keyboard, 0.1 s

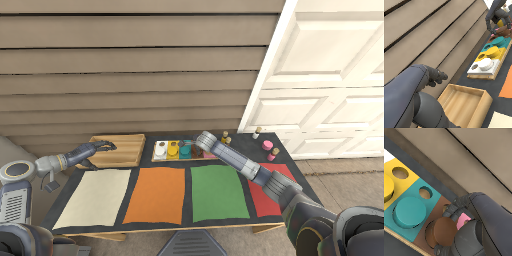R 30 612 430, 0 100 0, -11 0 99, 47, tips 15 14 124, 24 75 125, 6 76 125, -10 43 56, -22 42 51. L -401 520 312, 26 91 33, -56 42 -72, 96, tips 15 12 123, 21 -106 124, 4 -106 125, -13 -107 122, -28 -104 102. Base. Camera 673, 0 72 70, 100 0 0

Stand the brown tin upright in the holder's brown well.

R> f3 x15
